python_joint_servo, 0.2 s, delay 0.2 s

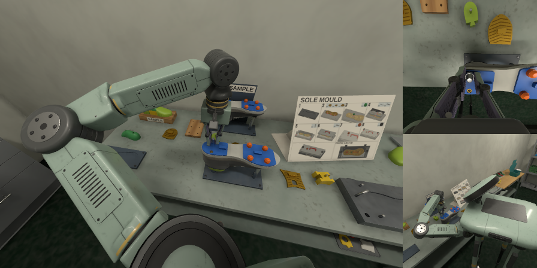R joints -45 106 65 123 62 101 117, 553 -129 990, 0 0 -100, -38 -93 0, 17. Torso joints 618. Base. Head -12 45. Camera 236 -17 1350, 69 -15 -71, -21 -98 0
arm.servo_j([-0.778, 1.852, 1.128, 2.150, 1.085, 1.766, 2.044])
arm.gripper.move(0.017)
torso.move(0.618)
base.move(0.000, 0.000, 0.000)
head.move(-0.208, 0.785)

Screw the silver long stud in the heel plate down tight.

arm.servo_j([-0.750, 1.797, 1.102, 2.148, 1.114, 1.821, 2.628])
arm.gripper.move(0.000)
head.move(-0.211, 0.784)
